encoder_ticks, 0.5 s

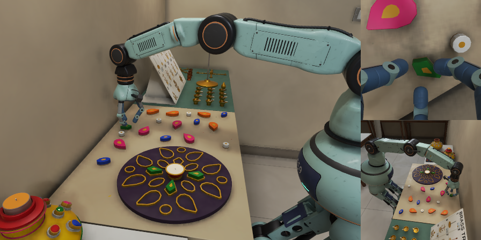R joints 18 68 35 3 68 -38, 642 -217 800, 0 1 -100, 95 32 0, 33, tips 0 -25 146, 21 12 146, -21 12 146. Torso joints 249. Base. Camera 350 611 1209, 10 -90 -43, -99 -12 3
2253,2818,2450,2087,2826,1619,33,0,-25,146,21,12,146,-21,12,146,249,0,0,2048

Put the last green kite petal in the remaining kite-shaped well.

2251,2838,2440,2087,2817,1609,33,0,-25,146,21,12,146,-21,12,146,249,0,0,2048
